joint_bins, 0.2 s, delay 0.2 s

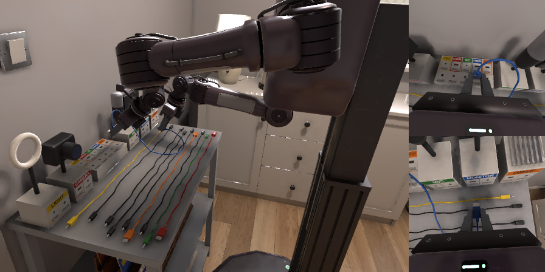R joints -2 -3 -1 104 18 -76 -16, 522 -230 65, 42 -1 -91, -3 -100 0, 17. L joints 78 9 -105 78 -49 -48 147, 615 -28 124, 70 0 -71, -1 -100 0, 17. Torso joints 784. Base. Camera 125 759 567, 19 -87 -45, -97 -24 5

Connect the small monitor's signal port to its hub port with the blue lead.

137 127 130 116 127 131 128 0 124 119 121 105 140 139 119 1 128 128 128 128
